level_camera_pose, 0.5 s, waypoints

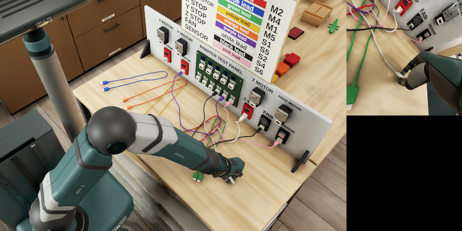R 197 995 498, 9 99 -14, 85 0 53, 1, tips 16 35 123, 17 58 124, 7 45 62. Base. Camera 1009, -1 78 62, 100 1 0
R549749374509599486585500553001t500500500i500500500m500500500 B500500500

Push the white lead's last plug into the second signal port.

R549750374525594475569501572001t501501500i500499500m500500501
